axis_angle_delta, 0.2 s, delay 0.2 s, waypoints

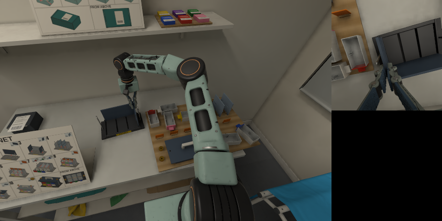R 630 181 133, 0 0 -100, -11 99 0, 5. Base. Head -12 47. Camera -2 118 740, 66 -14 -73, -21 -98 0

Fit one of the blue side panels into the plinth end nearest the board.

position: 0.1 0.1 -1.0; rotation: 0.18 0.98 0.07 0.5; gripper: 0.0
base: 0.0 0.0 0.0
